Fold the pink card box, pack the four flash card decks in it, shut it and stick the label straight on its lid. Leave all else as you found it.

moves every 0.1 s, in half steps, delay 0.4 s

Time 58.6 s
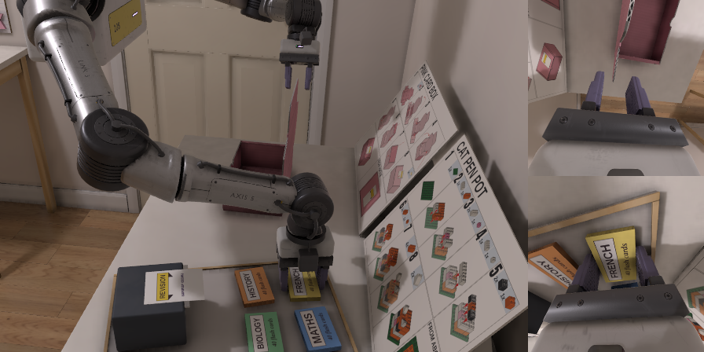C529 R527662436500600500599500510055e449592431 L527613558496590456401502514036e502583654

R493424512500502500500
R482422529500506500497
R466446555502508501500
R455472574502510501500
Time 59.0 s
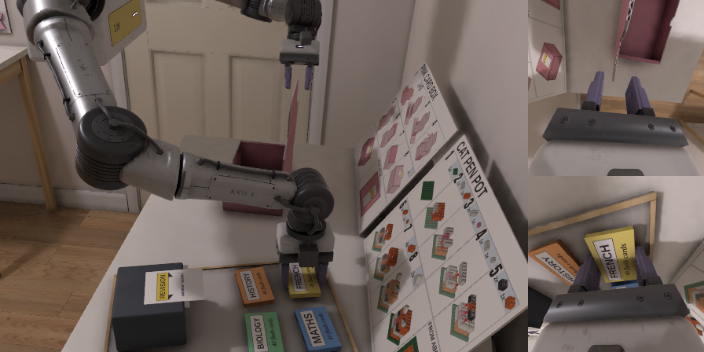C529 R527656437500600500599500510054e448589429 L527613558496590456401502514036e502583654

R448490584502512501500
R447496588500512500500e482496491
R448496587500512500500e488500496
R448496587502512501500
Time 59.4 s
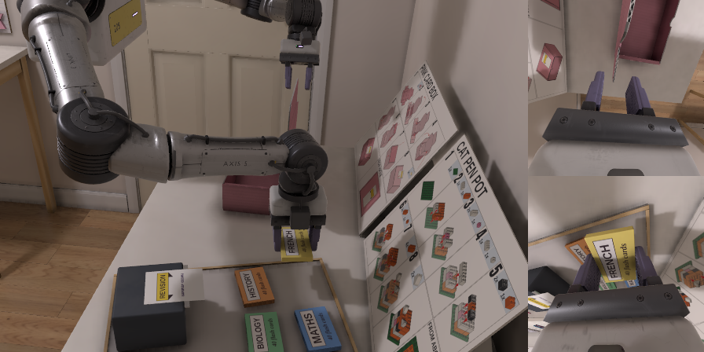C529 R520644447500600500600500505054e443585425 L527613558496590456401502514036e502583654

R446496585502512501500
R448496587502510501500
R448496587502510501500
R453496580500512500500
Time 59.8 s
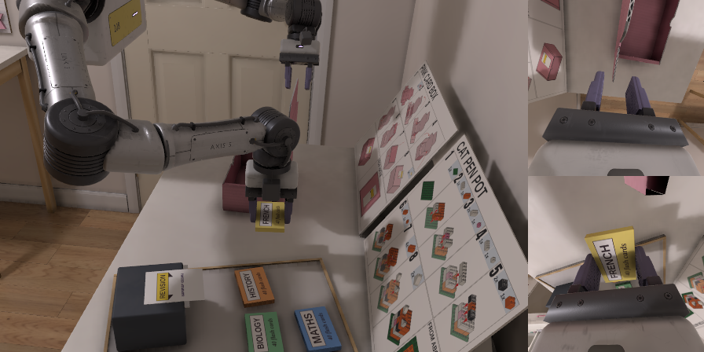C529 R510642464501600500600499496054e440585424 L527613558496590456401502514036e502583654

R471498549
R489500517
hold
hold
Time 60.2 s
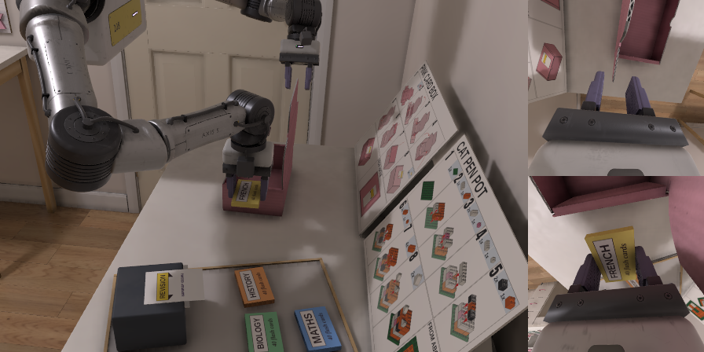C529 R498641484500600500599500487054e440590426 L527613558496590457401502514036e502583654

R511500537502500501500
R521502576
R527502597
R525502593
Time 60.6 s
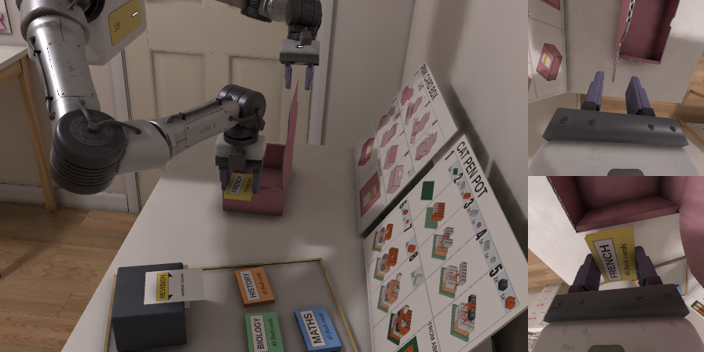C529 R496641486500600500599500486054e441590427 L527613558496590456401502514036e502583654

R522512584
R519526575
R514546553
R510564529
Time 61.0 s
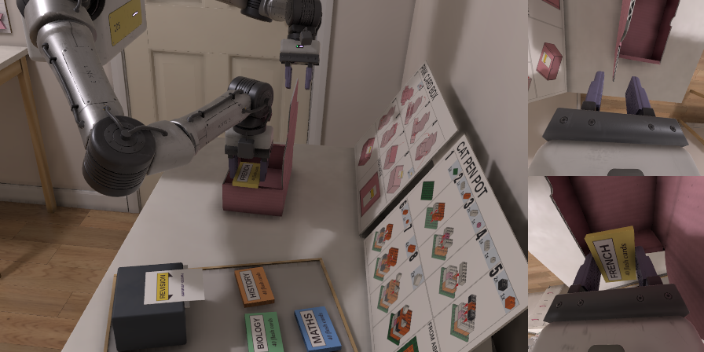C529 R501642504500600500599500486054e453598438 L527613558496590457401502514036e502583654

R505572509
R503566503
R502550501
R500532500500500500512
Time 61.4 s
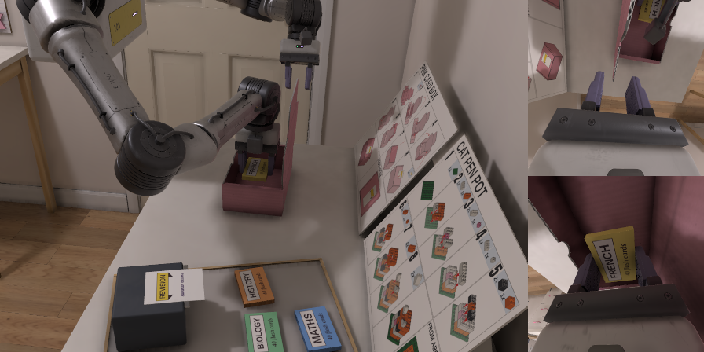C529 R504649516500600500599500486054e459604447 L527613558496590457401502514036e502583654

R500516500
R500504500
hold
hold
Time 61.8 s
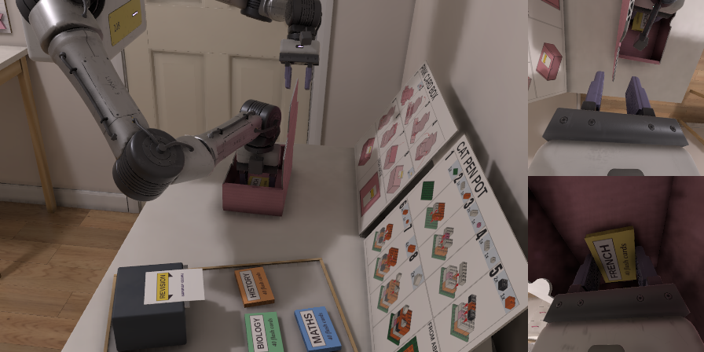C529 R505663517499600500599501486054e457609451 L527613558496590456401502514036e502583654

hold
hold
hold
R498454499
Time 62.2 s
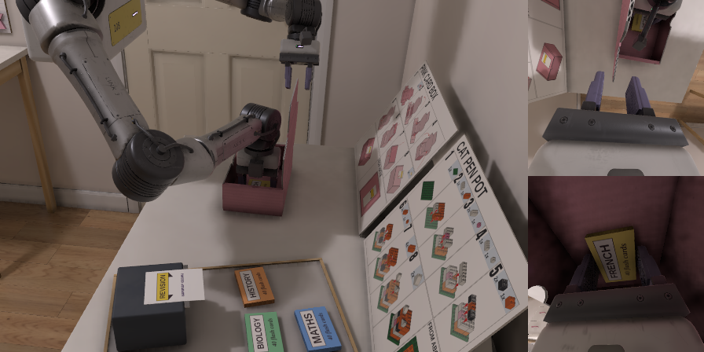C529 R505663517499600500599501486066e457610451 L527613558496590456401502514036e502583654

R497410497
R494398485500500500503
R489412466500500500500
R483446435
R479480408
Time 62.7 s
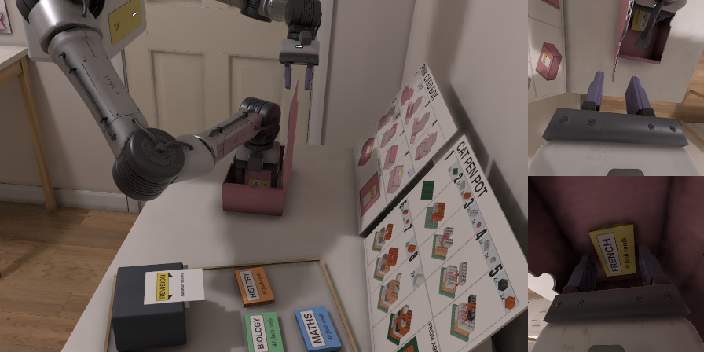C529 R505654516500600500599500486066e459607449 L527613558496590456401502514036e502583654

R478500394
R480504394500498500500
R488504395500494500500
R493506394500490500500
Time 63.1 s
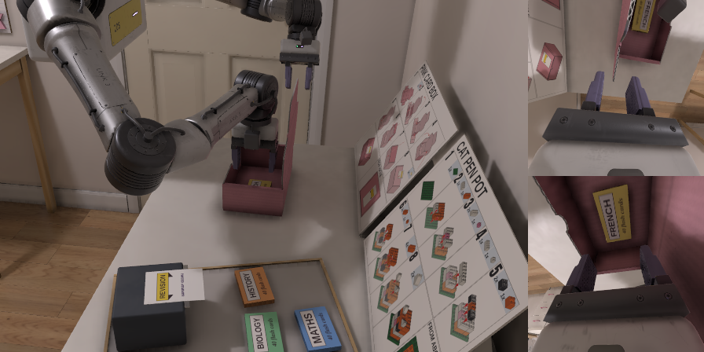C529 R501641504500600500599500486069e453598438 L527613558496590456401502514036e502583654

R500508392500486500500
R506510394500484500500
R513510395500480500500
R516510395498476499500
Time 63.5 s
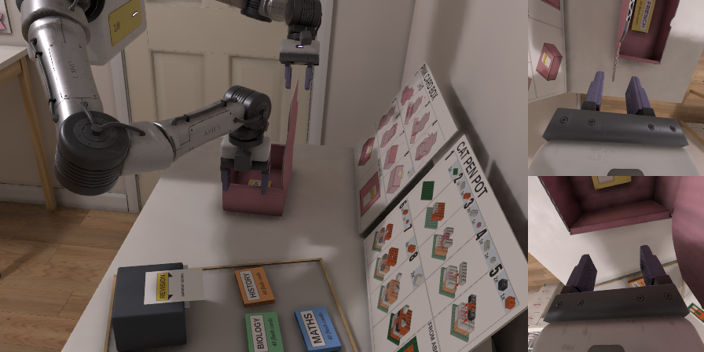C529 R498642481500600501600500490069e439589425 L527613558496590456401502514036e502583654

R517510396498476499500e481470485
R517512396499476502500
R517512396500476500500
R517510403500478500500
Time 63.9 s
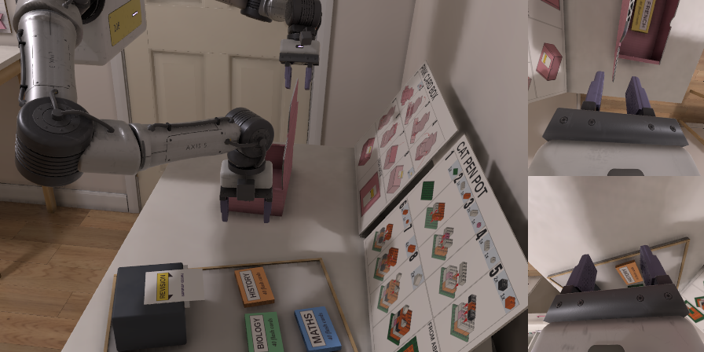C529 R501644457500600501600500505069e430582419 L527613558496590456401502514036e502583654

R508506439498486499500
R504502480
hold
hold
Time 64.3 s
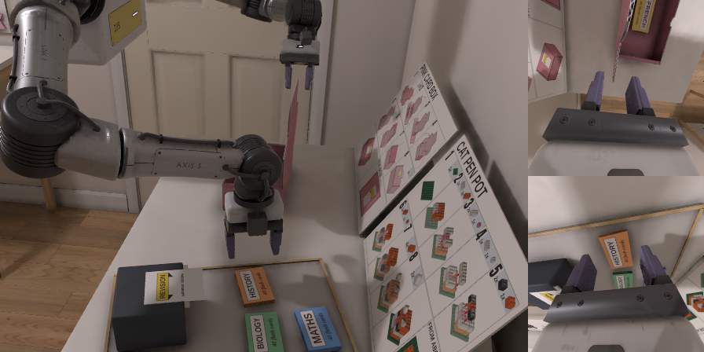C529 R504647435499600501597501522069e428578418 L527613558496590456401502514036e502583654

hold
hold
R499532502
R499564502
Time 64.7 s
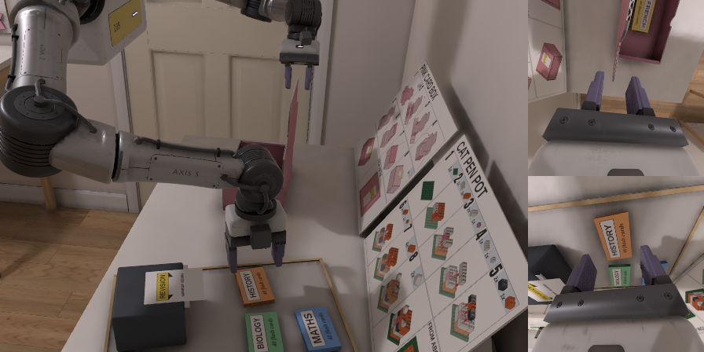C529 R505647432500600500597500525069e428578418 L527613558496590456401502514036e502583654

R500568503500498500500
R499554502500498500497
R500532500
R500514500
